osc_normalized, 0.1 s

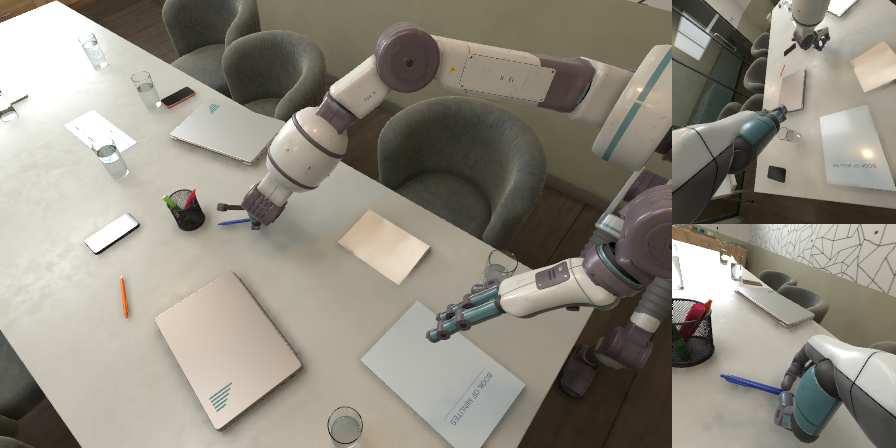R 604 -892 22, 13 -20 -97, -77 -64 3, 0, tips 24 44 133, 28 67 136, 9 55 81. L 668 -145 371, 18 28 -94, -49 86 17, 35, tips 72 -128 91, 37 -177 120, 7 -189 126. Camera 1015 -172 978, -44 -43 -78, -65 75 -5

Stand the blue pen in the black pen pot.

[0.024, -0.042, 0.103, -0.037, 0.121, 0.120, 1.00, 0.000, 0.000, 0.000, 0.000, 0.000, 0.000, 0.000, 0.003, 0.013, 0.000, 0.000, 0.000, 0.000, 0.000, 0.000, 0.41, 0.000, 0.000, 0.000, 0.000, 0.000, 0.000, 0.000, 0.000, 0.000]
